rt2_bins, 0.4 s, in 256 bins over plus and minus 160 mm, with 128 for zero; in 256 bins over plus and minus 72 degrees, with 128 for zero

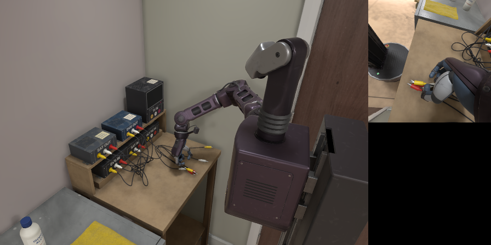R 365 -336 856, -45 -17 -88, 42 83 -37, 10, tips 15 23 91, 15 56 92, 5 36 62, -8 34 56, -18 32 50. Base. Camera 56 538 1619, 30 -80 -51, -93 -37 3

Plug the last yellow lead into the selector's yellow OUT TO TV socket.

0 131 130 117 146 124 186 224 128 128 128 128 128 128 128 128 128 128 128 128 128 128 128 128 128 128
